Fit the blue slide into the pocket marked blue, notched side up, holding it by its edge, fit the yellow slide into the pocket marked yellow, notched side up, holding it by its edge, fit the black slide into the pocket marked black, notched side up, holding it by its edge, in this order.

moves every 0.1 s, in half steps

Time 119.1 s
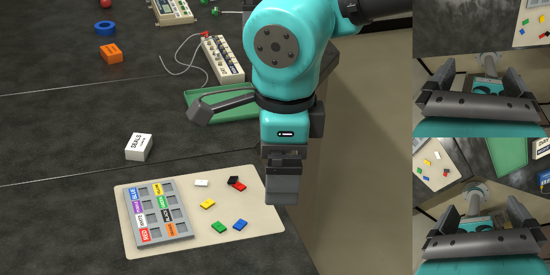C536 R522629519500600500506500600094 L523626402499600500506500600094

L500500500500500500460
L497510510502504504460
L493526527503512510460
L487544549503518512460
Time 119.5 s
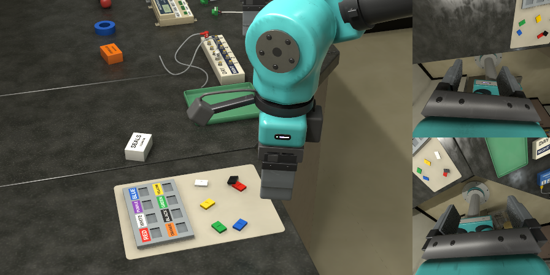C536 R522629519500600500506500600094 L522629404496600502510499600070

L483558569505520513466
L480568579505520513500
L481572582505520513500
L481574582505518513500
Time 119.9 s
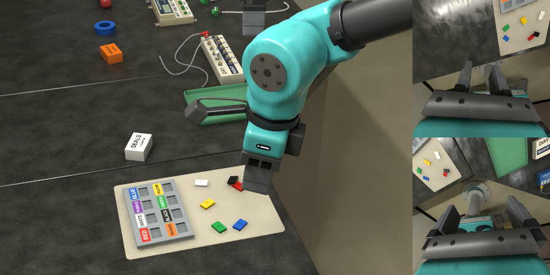C536 R522629519500600500506500600094 L518645423485599507527497596036

L481576582505518513500
L481580578507520515500
L484584574507520515500
L484586570505518513500
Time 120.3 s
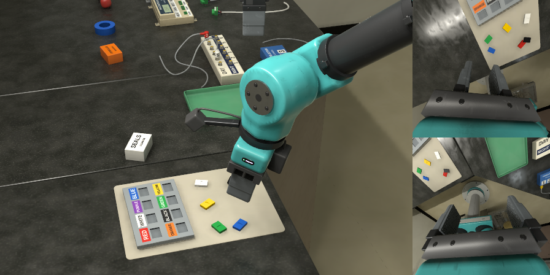C536 R522629519500600500506500600094 L514663440477596513540497591036

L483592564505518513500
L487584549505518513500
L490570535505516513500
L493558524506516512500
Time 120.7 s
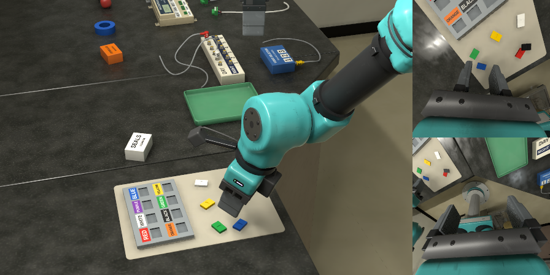C536 R522629519500600500506500600094 L511680450470593519552499585036

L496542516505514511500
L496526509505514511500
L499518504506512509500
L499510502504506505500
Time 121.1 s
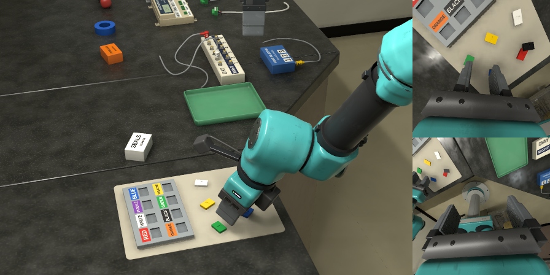C536 R522629519500600500506500600094 L511686452467591525560500580036

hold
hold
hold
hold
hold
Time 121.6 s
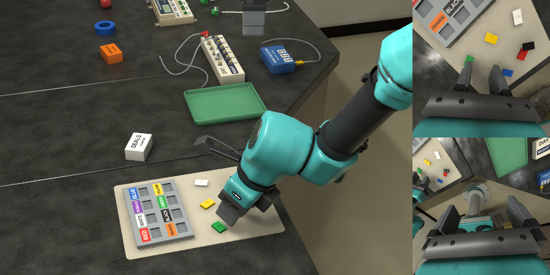C536 R522629519500600500506500600094 L510686452466591526560500580036

hold
L519494536500504500500
L537490568500508500500
L538500571500510500500
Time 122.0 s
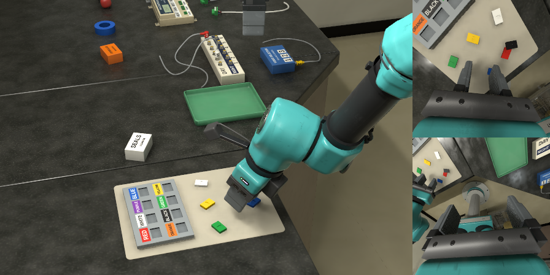C536 R522629519500600500506500600094 L515684461467591527563500578036

L527512551500510500500
L515512530
L506506512502502501500
hold
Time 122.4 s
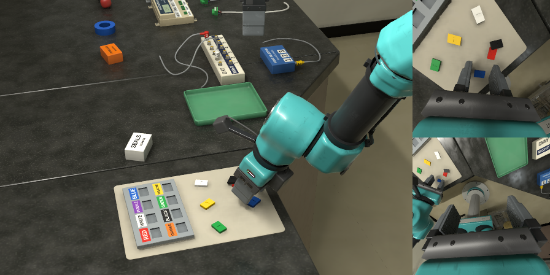C536 R522629519500600500506500600094 L518686467468590528566500575036

hold
hold
hold
hold
L500506500
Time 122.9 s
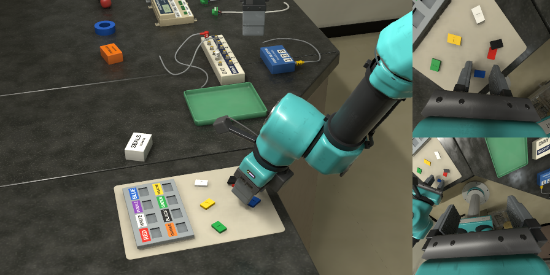C536 R522629519500600500506500600094 L518686467468590528566500575036

L500514500
L500516500
L500512500
L500508500
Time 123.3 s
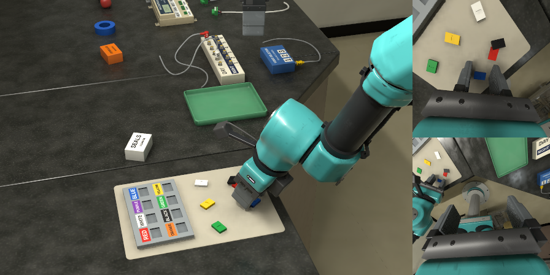C536 R522629519500600500506500600094 L518689467468590528566500575036

hold
L500500500
L500500500500500500485
hold
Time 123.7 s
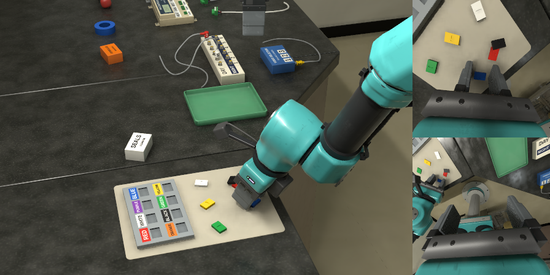C536 R522629519500600500506500600094 L518690467468590528566500575030

L500500500
hold
L500500500500500500495
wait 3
L500490500
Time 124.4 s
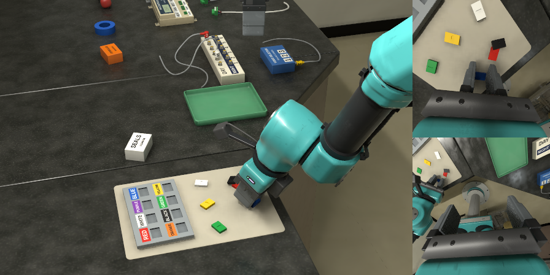C536 R522629519500600500506500600094 L518689467468590528566500575023

L497480500498496499500
L482480502499484502500
L462486502499472502500
L440490504499464502500
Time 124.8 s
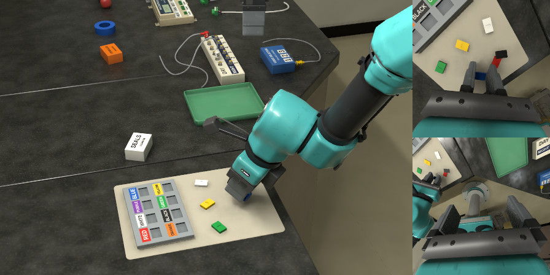C536 R522629519500600500506500600094 L512685467464590523554500584023

L425490505498462503500
L415490505498462503500
L414490507498464503500
L414494507498464503500
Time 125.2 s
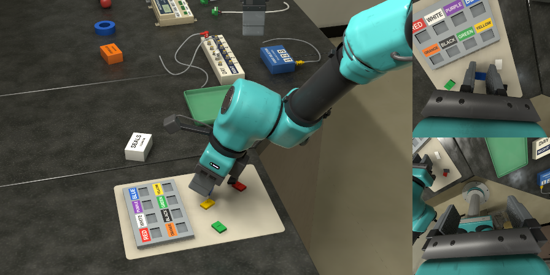C536 R522629519500600500506500600094 L494684468458590511529502596023

L413496509498464503500
L413498509498462503500
L414500507499462504500
L423504504499464504500
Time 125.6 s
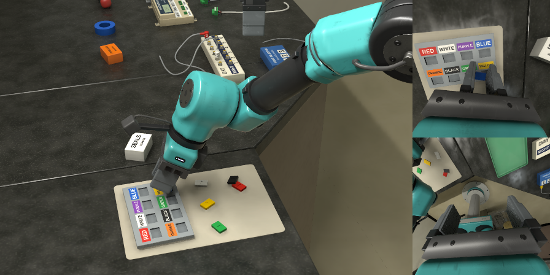C536 R522629519500600500506500600094 L478683470455589500504502600023

L434506502498464503500
L453506501497464505500
L470506501497464505500
L484504501498478503500
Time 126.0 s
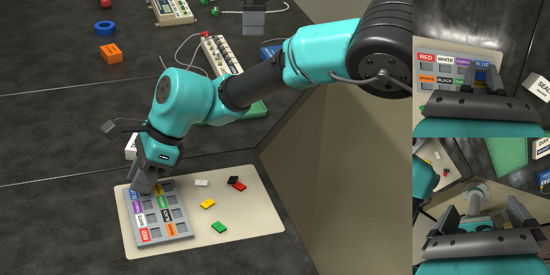C536 R522629519500600500506500600094 L467685470455588486477504597023

L494502501
hold
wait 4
L498506499503500500500
L497510498
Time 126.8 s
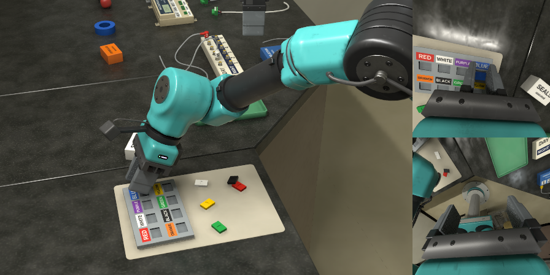C536 R522629519500600500506500600094 L467685470455588485475504597023

L497510498
L499506502
L500504503
L502502504
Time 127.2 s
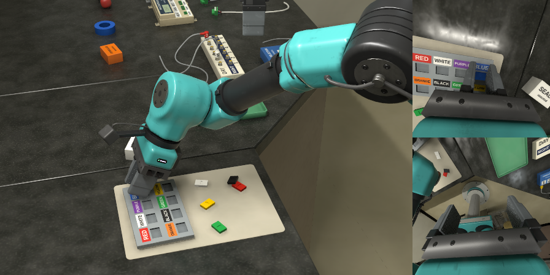C536 R522629519500600500506500600094 L466687470455588486475503597023

L500502500505500496500
L498504499510500493500
L500502497507500493500
hold
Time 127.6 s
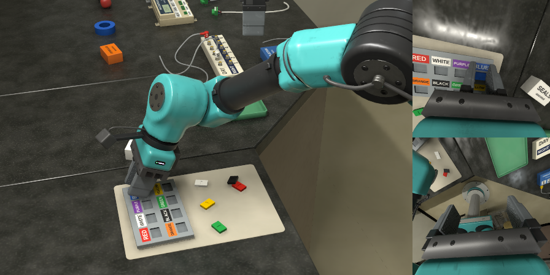C536 R522629519500600500506500600094 L466687470458590490475499597023

hold
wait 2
L500500500500500500513
hold
hold
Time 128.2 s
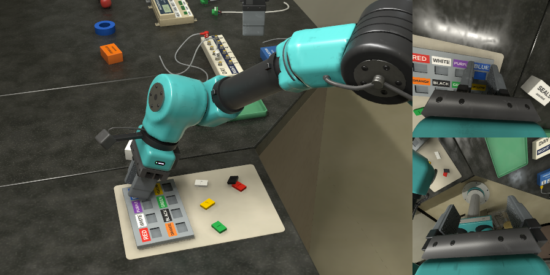C536 R522629519500600500506500600094 L466687470459590490475499597034

hold
hold
hold
L500492500
L502482501500502500500
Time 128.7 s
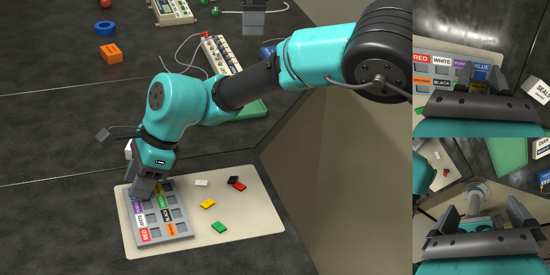C536 R522629519500600500506500600094 L466687470459590490475499597036

L509482501500516500500
L518488498500532500500
L532490493500538500500
L543492494500538500500
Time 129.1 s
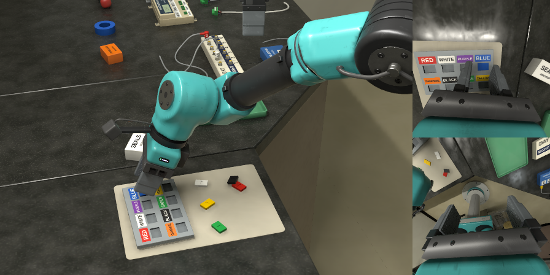C536 R522629519500600500506500600094 L472683469457590499498500600036

L549496493500540500500
L550498492501540498500
L553500491501538498500
L553502491500538500500
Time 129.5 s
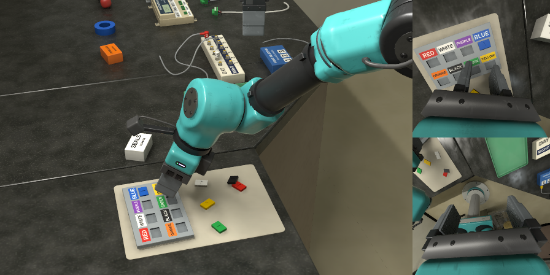C536 R522629519500600500506500600094 L483683468459590512527500596036

L552506493500540500500
L549508493500538500500
L546510494501538498500
L539510494501538498500
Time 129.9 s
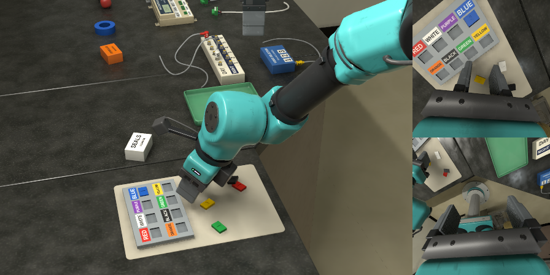C536 R522629519500600500506500600094 L492685467463590522551500586036

L527508497500536500500
L518510498500534500500
L510506500500524500500
L504502501
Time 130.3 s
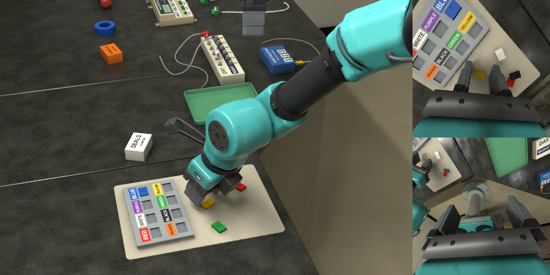C536 R522629519500600500506500600094 L497686466469590531570500572036

L502500501498502499500
hold
hold
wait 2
L500508500500502500500
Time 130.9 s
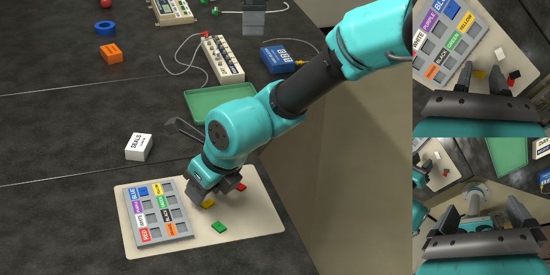C536 R522629519500600500506500600094 L497686466469590530571500571036

L500514500
L500516500
L501512498
hold
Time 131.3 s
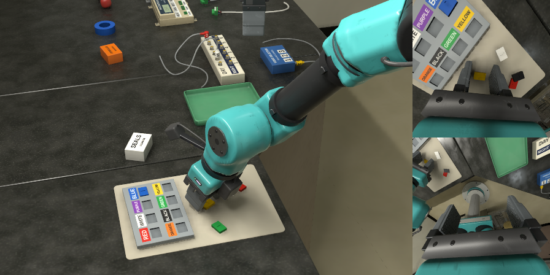C536 R522629519500600500506500600094 L497689466470590530571500570036

hold
L499500502
L500500500500500500484
L500500500
hold
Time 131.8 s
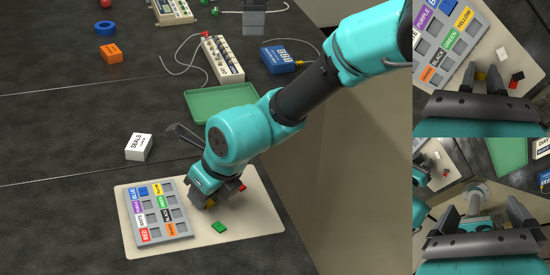C536 R522629519500600500506500600094 L497689466470590530571500570023

hold
hold
hold
L500500500500500500496
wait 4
L500490500
L500482500500498500500
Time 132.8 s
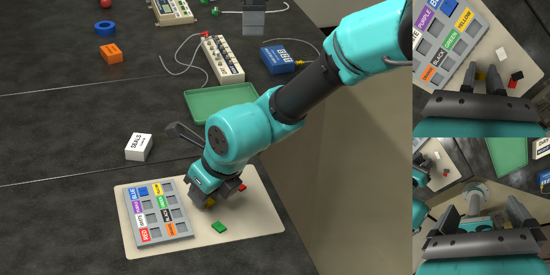C536 R522629519500600500506500600094 L497688466470590531571500570023

L494482501499488502500
L489490502499476502500
L484492506500470503500
L480490508500468503500
